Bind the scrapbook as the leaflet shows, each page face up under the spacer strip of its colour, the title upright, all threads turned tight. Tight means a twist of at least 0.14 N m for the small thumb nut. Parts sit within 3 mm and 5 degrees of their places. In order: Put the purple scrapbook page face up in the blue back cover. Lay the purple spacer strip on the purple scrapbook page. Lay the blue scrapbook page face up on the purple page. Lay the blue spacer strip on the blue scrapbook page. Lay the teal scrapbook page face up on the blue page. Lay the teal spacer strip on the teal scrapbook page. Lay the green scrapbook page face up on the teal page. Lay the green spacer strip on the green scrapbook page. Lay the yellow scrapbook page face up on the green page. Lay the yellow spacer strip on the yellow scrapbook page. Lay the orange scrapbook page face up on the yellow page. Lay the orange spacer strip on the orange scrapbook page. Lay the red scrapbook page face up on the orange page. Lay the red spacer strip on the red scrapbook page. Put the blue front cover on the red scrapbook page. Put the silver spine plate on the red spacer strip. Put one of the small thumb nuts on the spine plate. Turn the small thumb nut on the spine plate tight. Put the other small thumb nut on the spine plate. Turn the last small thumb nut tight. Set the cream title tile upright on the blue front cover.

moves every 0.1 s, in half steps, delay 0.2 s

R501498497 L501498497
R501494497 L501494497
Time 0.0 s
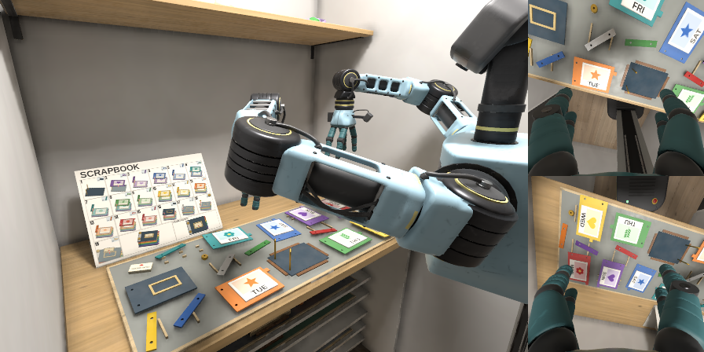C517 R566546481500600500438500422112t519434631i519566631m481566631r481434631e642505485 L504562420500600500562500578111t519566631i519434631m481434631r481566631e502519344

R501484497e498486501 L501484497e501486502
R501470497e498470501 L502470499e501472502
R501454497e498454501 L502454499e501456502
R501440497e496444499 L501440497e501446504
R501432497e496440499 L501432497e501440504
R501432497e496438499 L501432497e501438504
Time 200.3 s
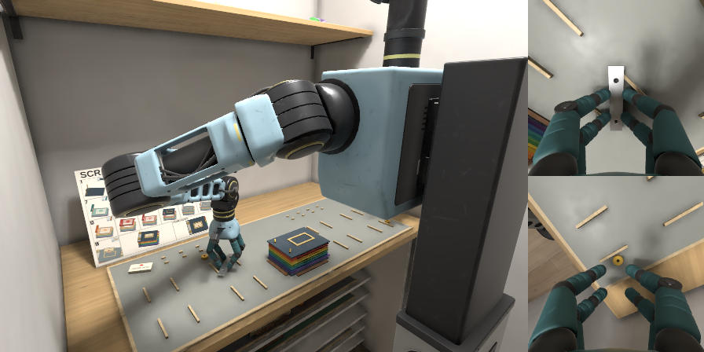C517 R622604494500600500489500599025t519480631i519520631m481521631r481479631e672508452 L474614427500600500402500519014t518516631i519485631m481485631r481515631e450534359

Lt500495498i500506498m500506498r500494498
Lt500494498i500508497m500508497r500491497
hold
Lt500496499i500506498m500506498
L501502497t500497499i500506498m500505498r500494498
Lt500497499i500507498m500507498r500493497
Lt500496498i500508497m500508497r500491496
Lt500495498i500509496m500509496r500490496
Lt500494498i500510496m500510496r500489496
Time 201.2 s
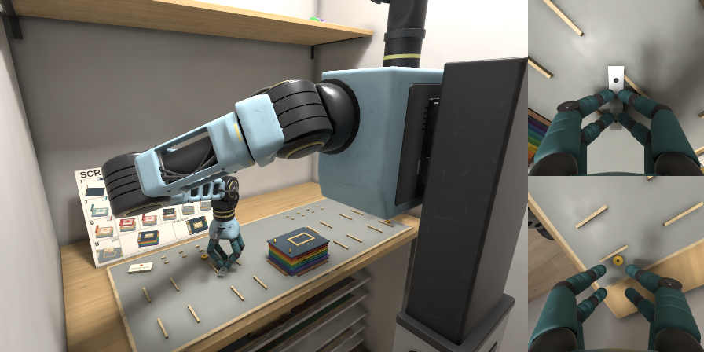C517 R622604494500600500489500599025t519480631i519520631m481521631r481479631e672508452 L475614427500600500402500519003t518510629i519490629m481490629r481510629e450534359

Li500511495m500511495r500487495
Lt500493497i500513494m500513494r500486494
L499496498t500492496i500514493m500514493r500485492
L501482497
L506454498500508500500t500490495i500516492m500516492r500483491
L514420497500522500500i500517491m500518491r500482490
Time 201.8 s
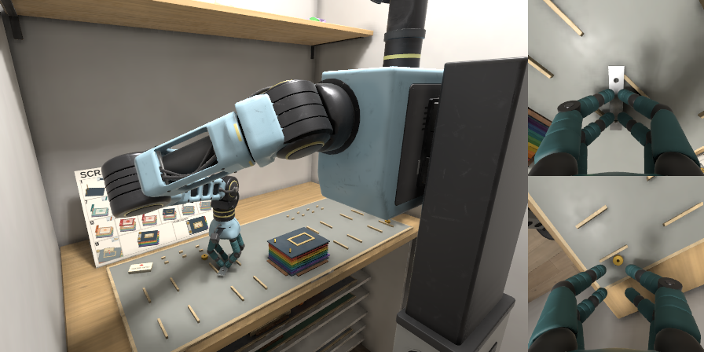C517 R622604494500600500489500599025t519480631i519520631m481521631r481479631e672508452 L475614427500600500402500519003t518510629i519490629m481491629r481510630e450534359

L527404499500544500500t500489495i500519491r500481490
L542404498500572500500t500488494i500520489m500520489r500479489
L559424498500598500500
L571452498498618501500t500486493i500522487m500522487r500477487
L578476498498628501500e503492544
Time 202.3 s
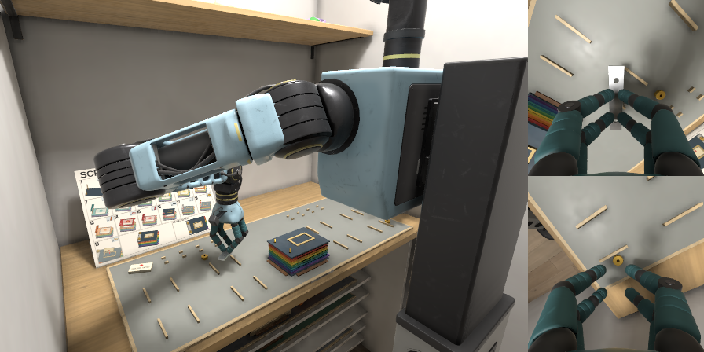C517 R622604493500600500489500599025t519480631i519520631m481521631r481479631e672508452 L478600427500600501407500538003t518510629i519490629m481490629r481510630e448529358

L580490499498634501500t500485492i500524486m500524486r500475485e505496549
L582496499499636498500t500484492i500525485m500525485e508498552
L582498499499636498500t500483491i500526484m500526484r500473483e510500554
L582500497499636498500i500527483m500527483e514500557
L582500497500636500500t500482490i500528482m500528482r500471482e517500562
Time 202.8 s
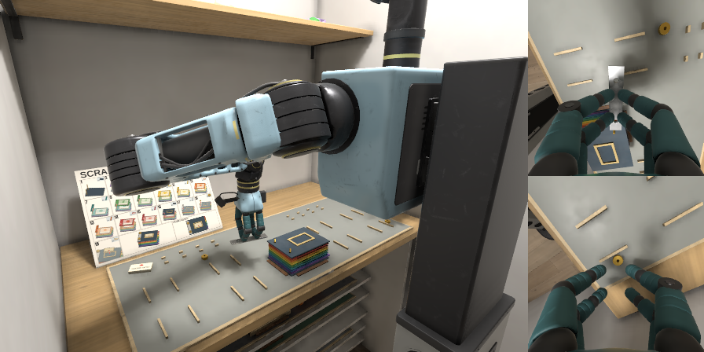C517 R622604494500600500489500599025t519480631i519520631m481521631r481479631e672508452 L493594427499600500469500595003t518510629i519490629m481490629r481509630e449528366

L578500498500630500500t500481490i500529481m500529481r500470481e517498560
L571500498502620499500
L559502498499598498500
L542508498499572498500
L527508497499546498500
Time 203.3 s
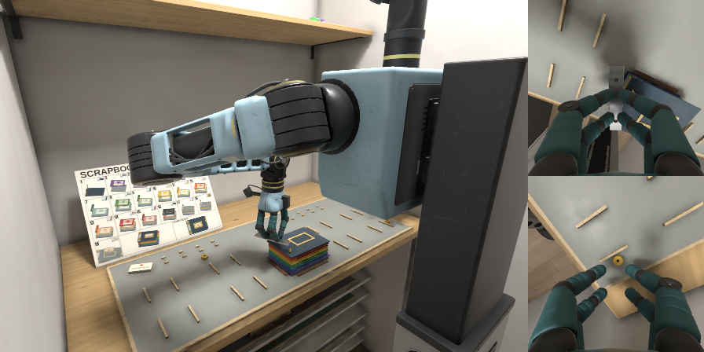C517 R622604494500600500489500599025t519480631i519520631m481521631r481479631e672508452 L509594427499600500557500582003t518510629i519490629m481490629r481510630e452528378

hold
L505502496502510499500
hold
hold
L499500498
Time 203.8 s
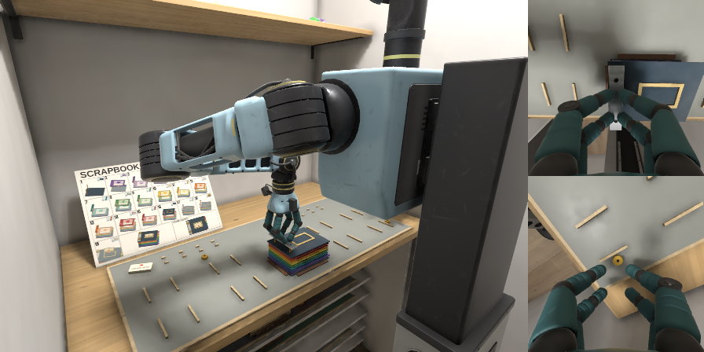C517 R622604494500600500489500599025t519480631i519520631m481521631r481479631e672508452 L515596427500600500581500558003t518510629i519490629m481490629r481510630e454528382

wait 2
L499502498500498500500
L501504496
L501508496
L499512496
L499514498
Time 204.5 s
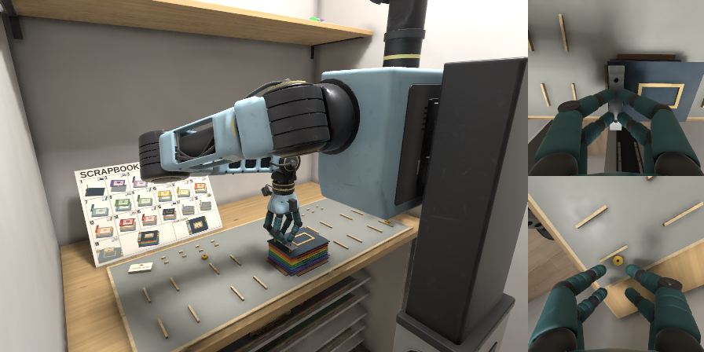C517 R622604494500600500489500599025t519480631i519520631m481521631r481479631e672508452 L515596427500600500581500559003t518510629i519490629m481490629r481510630e454528382

L499514498
L501514497
L501514497
L499514496
L499510498
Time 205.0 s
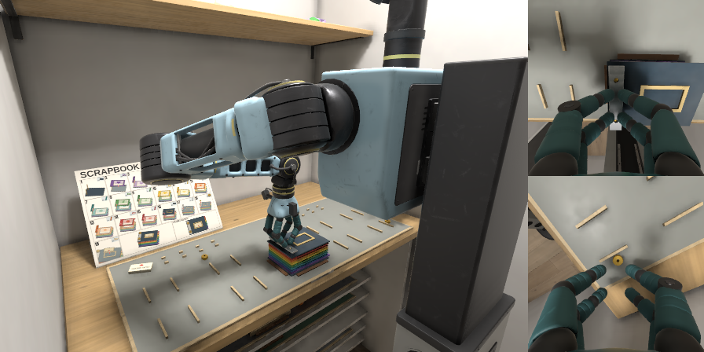C517 R622604494500600500489500599025t519480631i519520631m481521631r481479631e672508452 L515599427500600500581500559003t518510629i519490629m481490629r481510630e454529382

L499508498
hold
hold
hold
R499506498 L499498496t500483490i500527482m500528482r500472482
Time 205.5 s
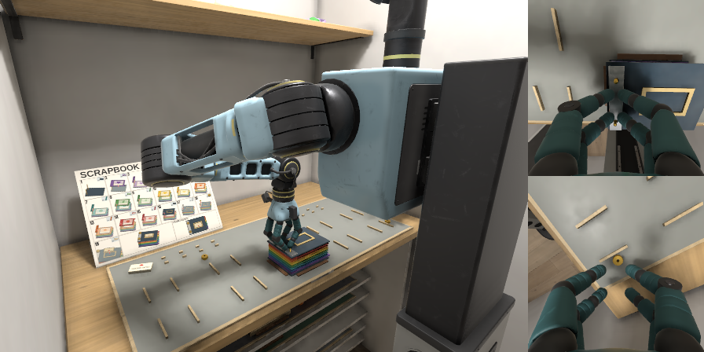C517 R622604494500600500489500599025t519480631i519520631m481521631r481479631e672508452 L515601427500600500581500559003t518510629i519490629m481490629r481509630e455530382

R500516500 Lt500491495i500516491m500516491r500483491
R503526501 Lt500504500i500499499m500499499r500501499
R503532501 L499496498t500510502i500490502m500490502r500510502
R503534501502498499500 L499492498t500511502i500488502m500488502r500512501
R503534501 L499482498t500507502i500490502m500490502r500510502
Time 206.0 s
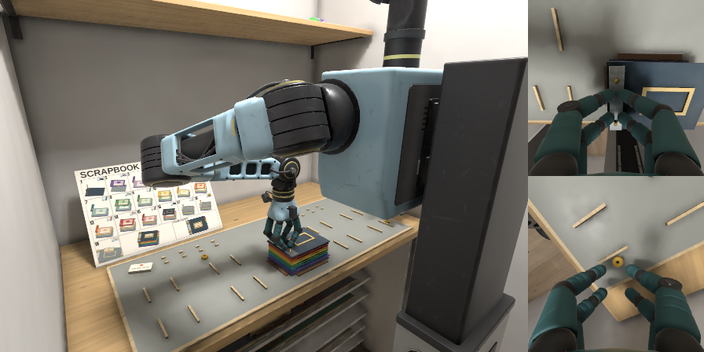C517 R622607494500600499489501599025t519480631i519520631m481521631r481479631e671508453 L515601427500600500581500559004t518511629i519491629m481490629r481510629e455530382

R503530501 L499470498i500496501m500496501r500504501
R502524499 L499460498r500501500
R501518497 L501466497
hold
R499506498
